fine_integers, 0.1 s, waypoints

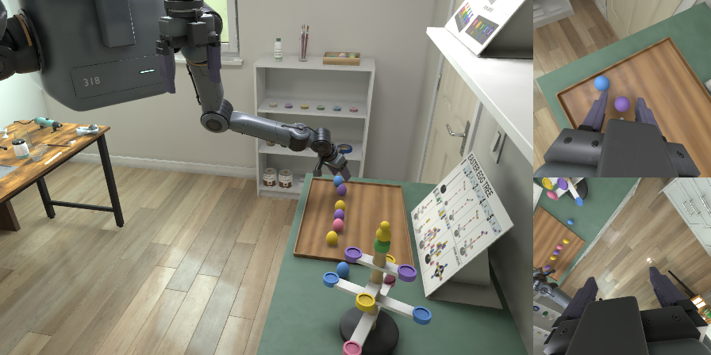R 316 55 601, 0 0 -100, 0 -100 0, 94. L 181 726 95, 3 57 -82, 100 -4 1, 50. Base. Camera 1025 -349 816, -67 56 -48, 65 76 -1
31557,5507,60083,-31414,-10,-1,9400,18131,72597,9451,-19139,-18478,-6084,5018,0,0,0

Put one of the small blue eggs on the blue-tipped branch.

31565,5509,60050,-31418,-6,0,9400,13622,76028,9149,-17418,-19737,-5450,5018,-16,21,-1
